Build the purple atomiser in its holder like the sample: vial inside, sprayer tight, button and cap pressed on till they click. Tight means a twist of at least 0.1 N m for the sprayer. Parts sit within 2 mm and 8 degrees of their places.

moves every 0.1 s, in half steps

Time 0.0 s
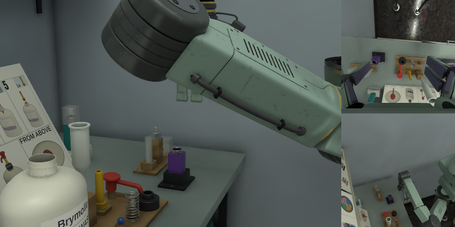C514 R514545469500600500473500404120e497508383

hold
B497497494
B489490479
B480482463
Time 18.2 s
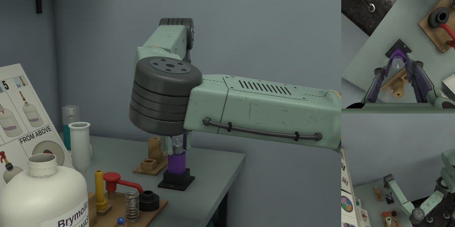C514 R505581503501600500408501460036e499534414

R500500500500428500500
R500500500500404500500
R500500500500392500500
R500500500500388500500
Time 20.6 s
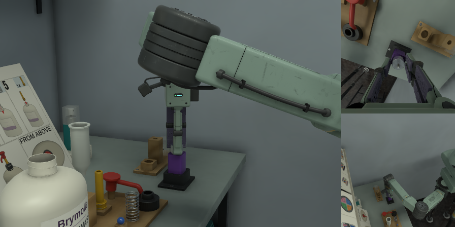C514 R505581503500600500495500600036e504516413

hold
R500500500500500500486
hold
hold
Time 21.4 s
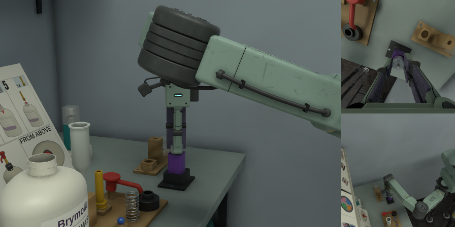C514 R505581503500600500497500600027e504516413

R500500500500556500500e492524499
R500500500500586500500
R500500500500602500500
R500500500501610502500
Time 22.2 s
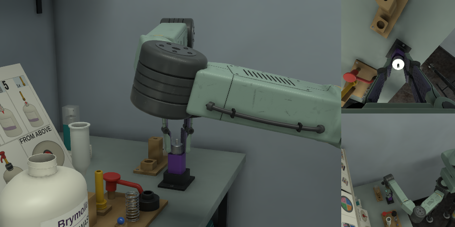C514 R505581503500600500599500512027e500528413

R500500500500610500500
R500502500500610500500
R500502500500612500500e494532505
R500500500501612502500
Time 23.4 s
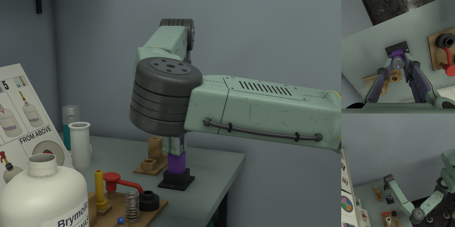C514 R505581503500600500429500430027e499534414

R500500500500590500500
R500500500500564500510
R500500500498530501509
hold
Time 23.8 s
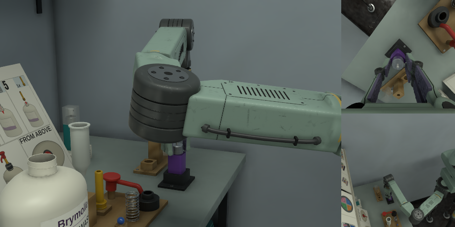C514 R505581503500600500408500462036e499537415

hold
R500500500500480500500
R500500500500444500500
R500500500500414500500
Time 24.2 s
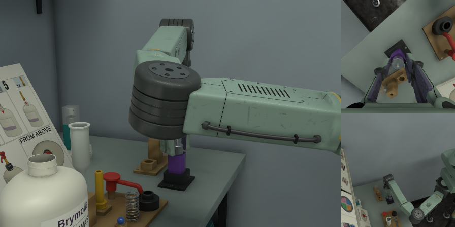C514 R505581503500600500421500438036e499535415

R500500500500398500500
R500500500500390500500
R500500500502388499500
R500500500502388499500
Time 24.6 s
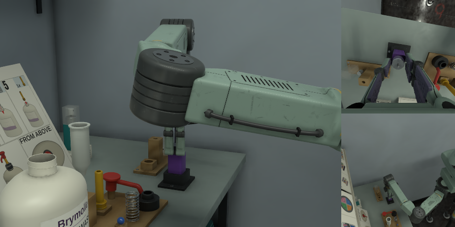C514 R505581503500600500490500400036e500531414

R499500498500388500500
R500500500500388500500
R500500500500390500500
R500500500500390500500
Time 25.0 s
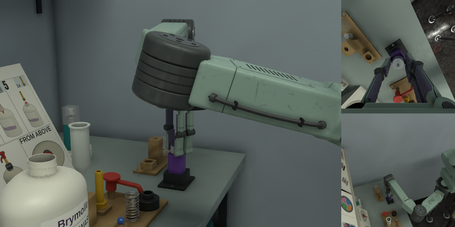C514 R505581503499600500567500426036e501525413

R500500500500390500500
R500500500502388499500
R500498500502390499500
R500500500499388498500e500498500
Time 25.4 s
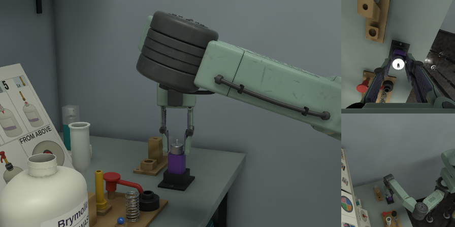C514 R505581503500600500600500501036e503518413

R500500500499388498500e497506500
R500500500500390500500e499502498
R502500499500390500500e499504498
R500500500500392500500
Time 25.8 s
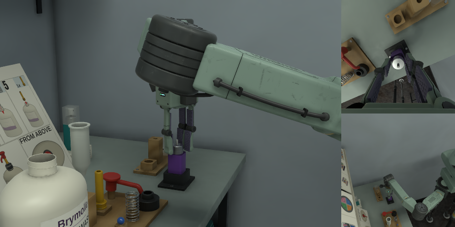C514 R505581503500600500568500573036e503519413

R500500500500388500500e500502500
R500498500500394500500e497508500
R500500500500408500500
R500500500500436500500
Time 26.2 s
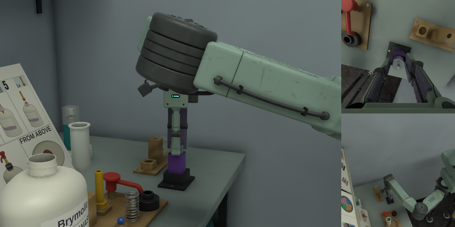C514 R505581503500600500502500600036e503518413

R500500500500472500500
R500500500
hold
R500500500500500500486
R500500500
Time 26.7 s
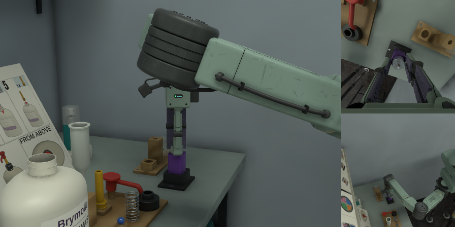C514 R505581503500600500495500600036e504517413

hold
hold
hold
hold
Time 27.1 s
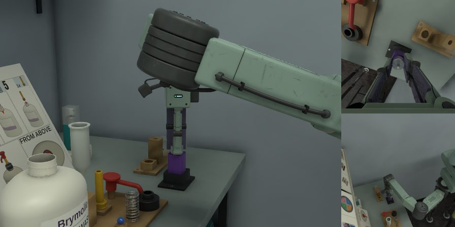C514 R505581503500600500495500600027e504517413

R500500500500520500500
R500500500500556500500
R500500500500586500500
R500500500500600500500
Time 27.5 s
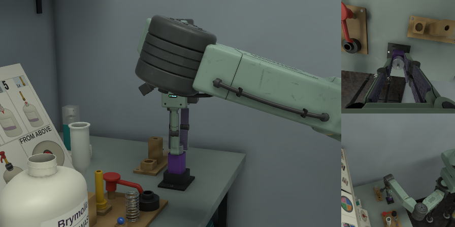C514 R505581503500600500531500595027e503520413

R500500500500610500500
R500500500500612500500
R500500500500612500500
R500500500500612500500
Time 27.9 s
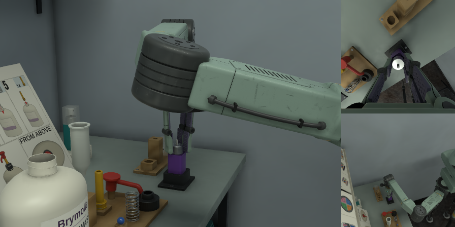C514 R505581503500600500591500542027e501526413

R500500500500612500500e492532503
R500500500500614500500
R500500500500610500500
R500500500500610500500
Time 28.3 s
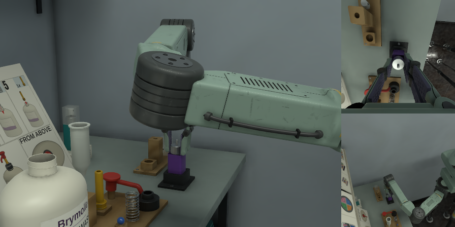C514 R505581503500600500593500462027e499532414

R500500500500612500500
R500500500500614500500e498508501
R500502500498612501500e502490499
R500502500500610503500
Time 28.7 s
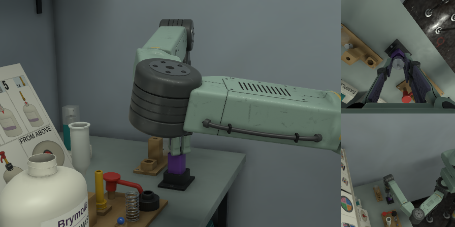C514 R505581503500600500534500406027e499534414

R499500498501612502500
R499500498500610500500
R500500500498612501500e502486499
R500500500500610503500
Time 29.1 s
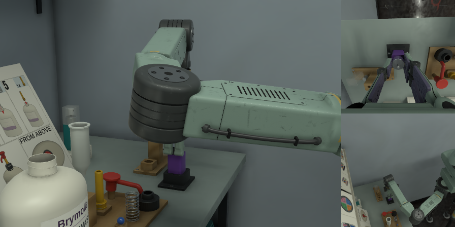C514 R505582503500600500454500411027e499535414

R500500500501606502500
R500500500500592500500
R500500500500564500500
R500500500500530500500
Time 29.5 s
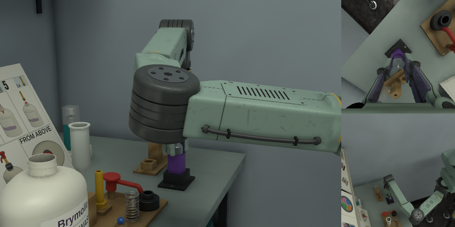C514 R505582503500600500409500458027e499537414

R500500500
hold
hold
R500500500498500501514
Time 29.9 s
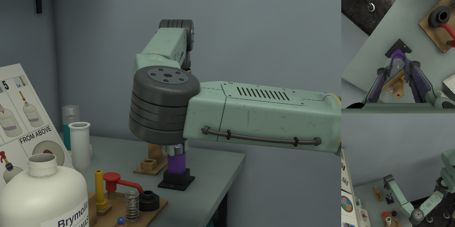C514 R505582503500600500408501461027e499537414

hold
hold
hold
hold
hold
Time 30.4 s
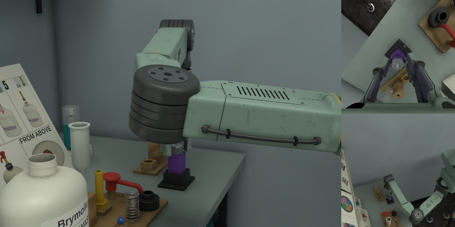C514 R505582503500600500408500461041e499537415

R500496500
R500488500
R500476503500498500500
R499466506500494500500e504470505
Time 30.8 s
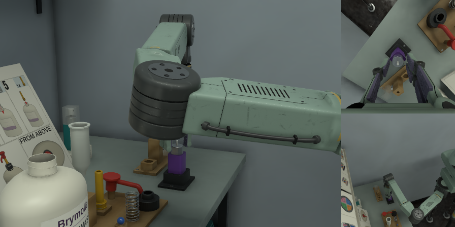C514 R505578504500600500408500460041e499536415

R497464518500480500505e506458513
R494470538500460500500e505460532
R492484555500440500500e504468550
R492492567500420500500
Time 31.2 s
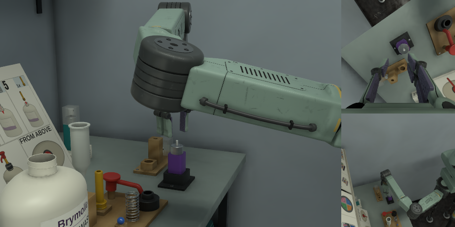C514 R503573513500600500428500430046e500527422

R492496570500412500500
R490498571500410500500
R489500573500408500500
R490502574501406502500
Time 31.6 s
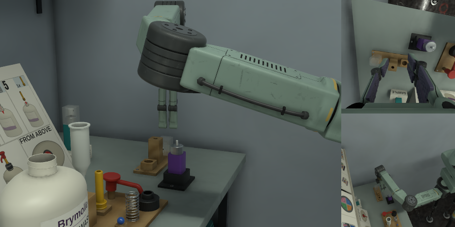C514 R501572528501600499488499401046e502523438

R490502571501408502500
R489502573501406502500
R491506569501406502500
R493516559501410502500
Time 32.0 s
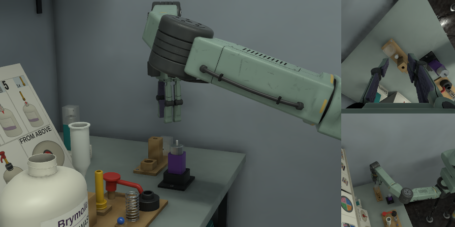C514 R499573543500600499554499416046e506521453

R493526546501412502500
R494534531501416502500
R497534515501430502500
R499524506501454502500
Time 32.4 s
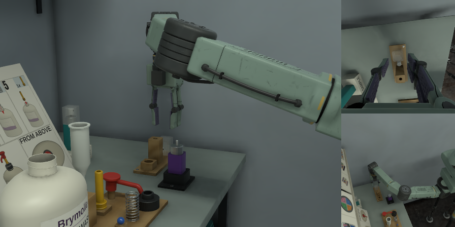C514 R498580549500600500591500458046e508522460

R500514500500476500500
R500506500502490499500
hold
hold
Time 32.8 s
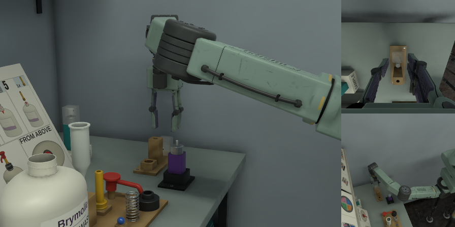C514 R498581549500600500594500465046e508523460

R500510500500502500500
R500522500500504500500
R500534500
R500540500
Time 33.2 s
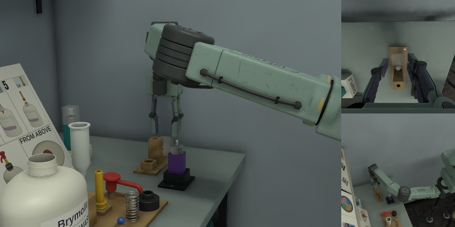C514 R498586549500600500593500464046e507525459

R500534500
R500524500
hold
hold
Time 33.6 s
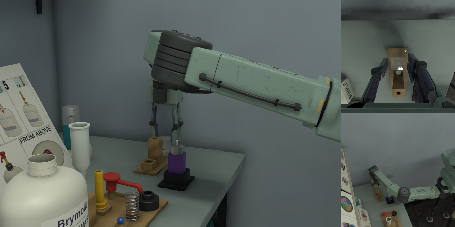C514 R498591549500600500593500464046e506527459

R500500500500500500478
hold
hold
hold
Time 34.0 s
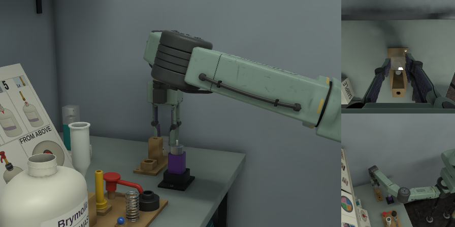C514 R498591549500600500593500464034e506527459

hold
hold
hold
hold
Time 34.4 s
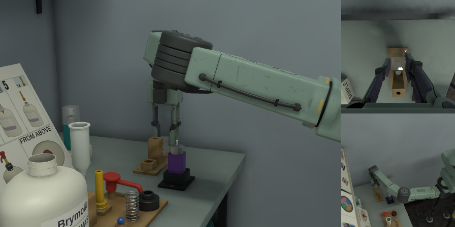C514 R498591549500600500593500464033e506527459

hold
hold
R500494500
R504488499
R524488491
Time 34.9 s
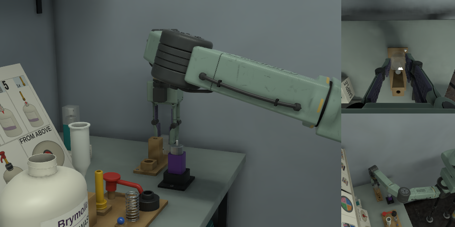C514 R498589549500600500593500464033e506527459

R545494482
R562500469
R566504461
R548516470
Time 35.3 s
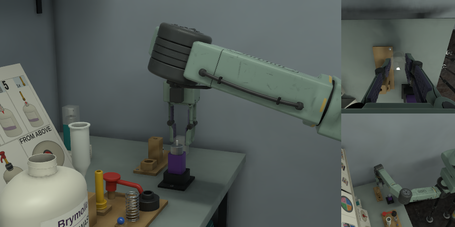C514 R510589543499600500593501464033e505524453

R523524484
R506518495
R500506500500500500513
R500500500
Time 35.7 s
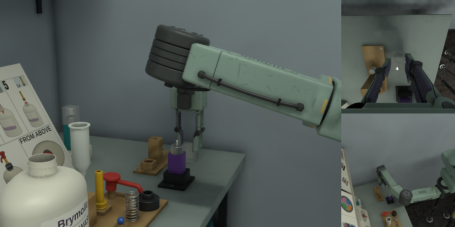C514 R513592542500600500593500464034e504525452

hold
hold
hold
hold
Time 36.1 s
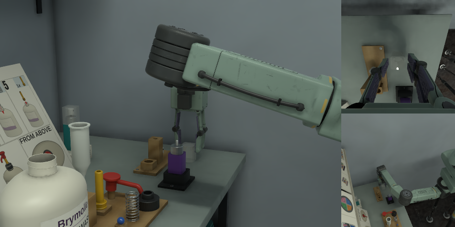C514 R513592541500600500593500464047e504525452

R500486500
R498470501
R493458501500492500500
R484456500500482500476
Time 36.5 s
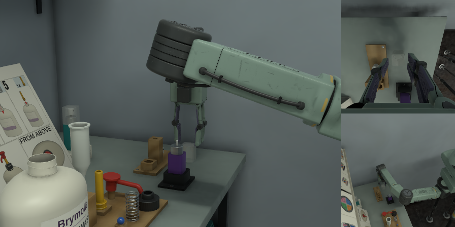C514 R513587542500600500594500466047e505522452

R468464498500472500500
R453474499500466500500
R440486499500464500500
R433494499500464500500
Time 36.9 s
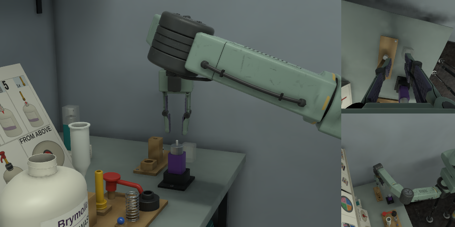C514 R503581541500600500599500489028e506519451

R445500498500468500500
R466500499498476501500
R484500500498488501500
hold
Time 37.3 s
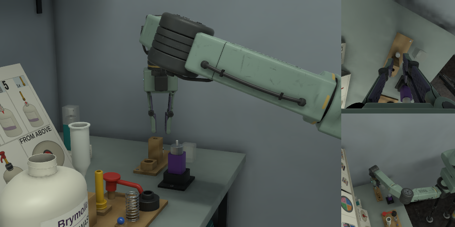C514 R495581541500600500600500507023e506520451

hold
hold
R498508501
R498520501
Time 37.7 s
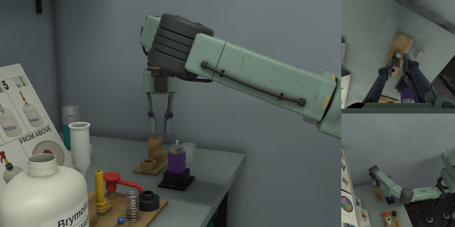C514 R495582541500600500600500507023e506520451

R500532500
R500538500
R500538500
R500534500
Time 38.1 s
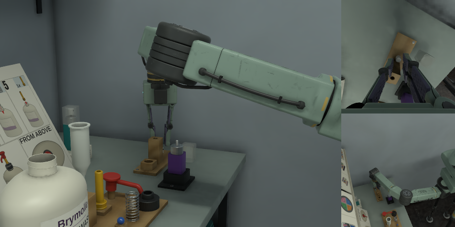C514 R495590541500600500600500507023e504524452

R502526499
R500516500
R500508500
hold
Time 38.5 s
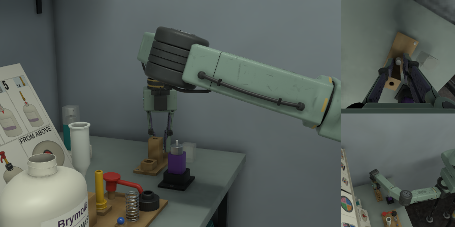C514 R495593541500600500600500507023e504526452

hold
R500500500500498500485
hold
hold
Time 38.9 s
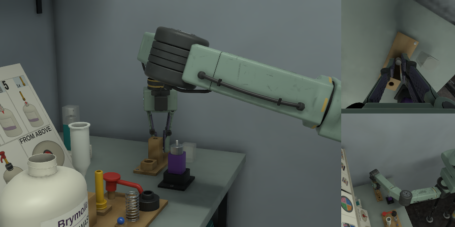C514 R495593541500600500600500507014e504526451

hold
hold
hold
hold
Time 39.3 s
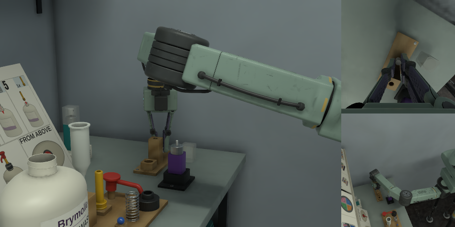C514 R495593541500600500600500507013e504526452

hold
R500482500
R500462500
R500436500
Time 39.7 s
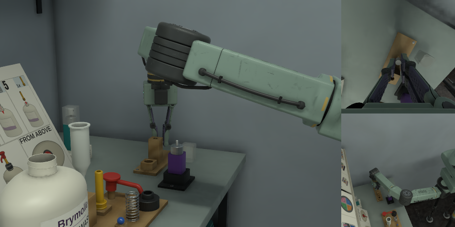C514 R495588541500600500600500507013e504524451

R500418497
R504418486500502500500
R508432468e501474469
R515458442e488492443
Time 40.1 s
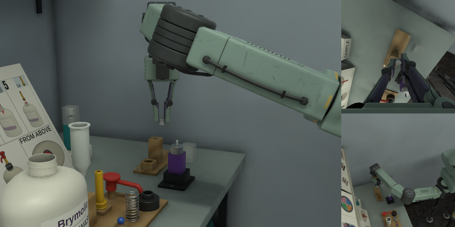C514 R496572536499600500600501506013e506517448

R519478418e485494420
R524494404499502498500
R526502398
R525506403499502498500e489522406
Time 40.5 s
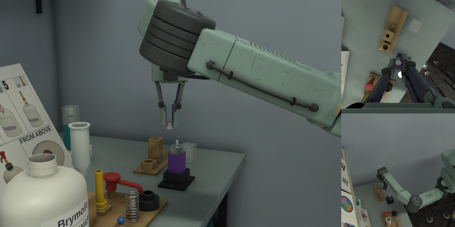C514 R501570516499600500600501505013e504515428

R523506410499502498500e491530415
R516504436e498516443
R510502458
R506502482499502498500
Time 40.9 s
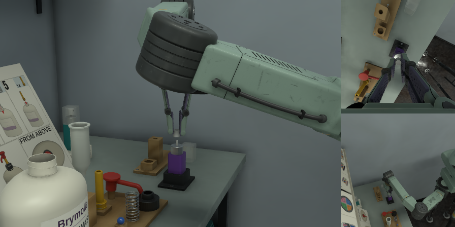C514 R505571504499600500600500504013e503518414

hold
R500502500
hold
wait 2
R500504500
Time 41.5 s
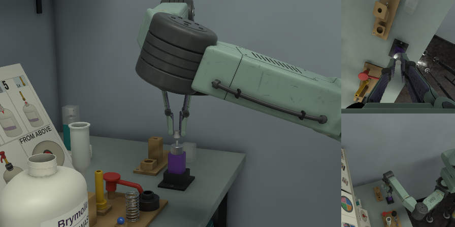C514 R505571503500600500600500504013e503519413

R500506500
R500508500
R500510500
R500510500
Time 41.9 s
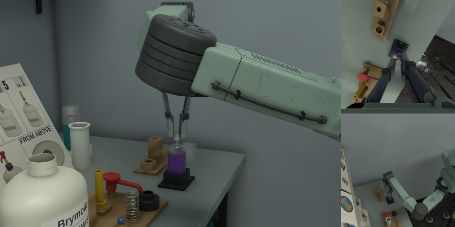C514 R505573503500600500600500504013e503520413

R500510500
R500510500
R500510500
R500512500
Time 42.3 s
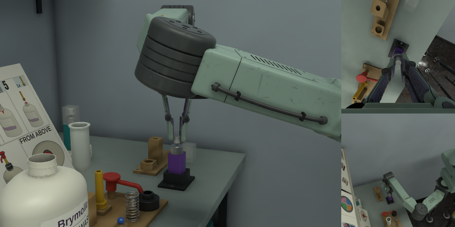C514 R505574503500600500600500504013e503520413

R500512500
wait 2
R500506500
R500498500
R500494500
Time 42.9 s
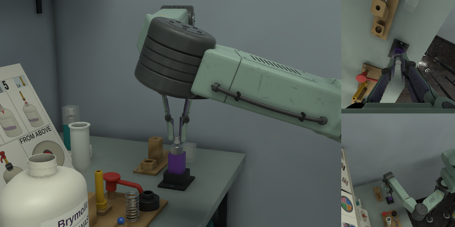C514 R505574503500600500600500504013e503520413

R500490500
hold
R500496500
hold
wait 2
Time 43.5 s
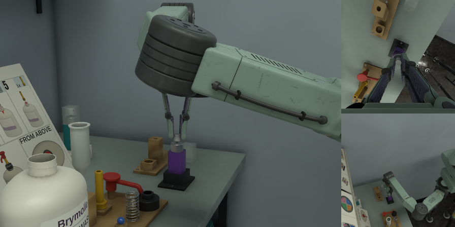C514 R505573503500600500600500504013e503520413

R500504500
R501508502
R501508502
R500502500500500500513
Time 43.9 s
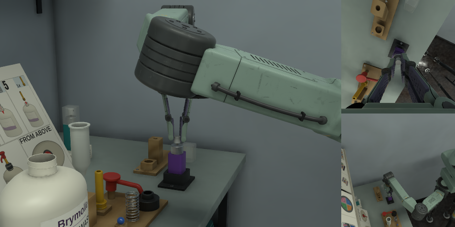C514 R505574503500600500600500504013e503520413

hold
hold
hold
hold
